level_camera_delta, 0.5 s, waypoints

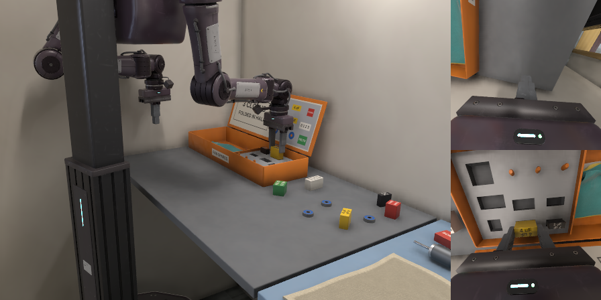R 185 399 1373, 0 100 0, -52 0 85, 46. L -258 326 1478, 0 100 0, -76 0 -66, 0. Base. Camera 1278, 0 29 96, 100 -1 0

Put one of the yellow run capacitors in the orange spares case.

R501510500500500500496 L500500500500500500503 B500500500
